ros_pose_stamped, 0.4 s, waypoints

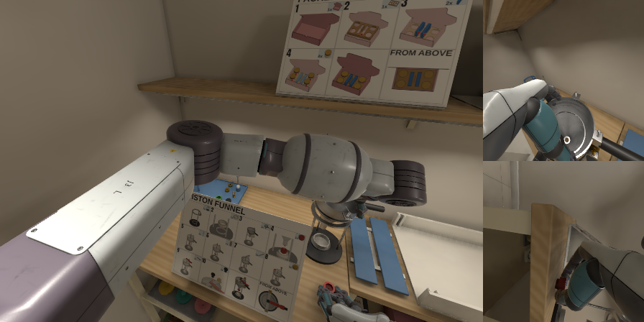R 468 -242 20, 88 7 -46, -6 100 5, 16, tips 22 33 153, 23 81 155, 9 56 78. L 649 -265 249, 27 -17 -95, -71 -70 -8, 119, tips 20 17 150, 30 -136 149, 6 -134 154. Base. Camera 139 9 696, 85 9 -52, 10 -99 0
right_pose: {position: {x: 0.4683, y: -0.2425, z: 0.0203}, orientation: {x: -0.012, y: 0.856, z: 0.036, w: 0.516}}
right_gripper: {position: 0.0155}
right_thumb: {thumb_x: 0.0219, thumb_y: 0.0329, thumb_z: 0.1529}
right_index: {index_x: 0.0229, index_y: 0.0815, index_z: 0.1548}
right_middle: {middle_x: 0.0088, middle_y: 0.0563, middle_z: 0.0784}
left_pose: {position: {x: 0.6486, y: -0.2652, z: 0.2492}, orientation: {x: 0.907, y: -0.387, z: 0.162, w: 0.026}}
left_gripper: {position: 0.1190}
left_thumb: {thumb_x: 0.0205, thumb_y: 0.0174, thumb_z: 0.1496}
left_index: {index_x: 0.0301, index_y: -0.1361, index_z: 0.1488}
left_middle: {middle_x: 0.0059, middle_y: -0.1344, middle_z: 0.1536}
base: {forward: 0.0000, left: 0.0000, turn_left: 0.000}

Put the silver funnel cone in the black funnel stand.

right_pose: {position: {x: 0.4677, y: -0.2426, z: 0.0202}, orientation: {x: -0.012, y: 0.855, z: 0.036, w: 0.517}}
right_gripper: {position: 0.0006}
right_thumb: {thumb_x: 0.0244, thumb_y: 0.0489, thumb_z: 0.1489}
right_index: {index_x: 0.0248, index_y: 0.0655, index_z: 0.1498}
right_middle: {middle_x: 0.0088, middle_y: 0.0564, middle_z: 0.0784}
left_pose: {position: {x: 0.6487, y: -0.2671, z: 0.2478}, orientation: {x: 0.908, y: -0.385, z: 0.165, w: 0.029}}
left_gripper: {position: 0.1171}
left_thumb: {thumb_x: 0.0192, thumb_y: -0.0100, thumb_z: 0.1538}
left_index: {index_x: 0.0283, index_y: -0.1133, index_z: 0.1543}
left_middle: {middle_x: 0.0074, middle_y: -0.1111, middle_z: 0.1560}
base: {forward: -0.0001, left: -0.0002, turn_left: 0.000}
